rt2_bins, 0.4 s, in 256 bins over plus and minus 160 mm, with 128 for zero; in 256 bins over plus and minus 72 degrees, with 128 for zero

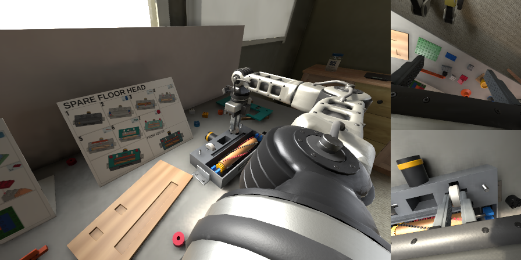R 225 -649 86, 0 -2 -100, -30 -95 2, 16. L 237 194 345, 0 0 -100, 0 100 0, 110. Base. Head -59 35. Camera 85 -76 455, 42 -71 -57, -86 -51 0

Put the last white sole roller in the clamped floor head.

0 128 128 121 128 128 128 225 128 128 128 128 128 128 0 128 128 128 128 128
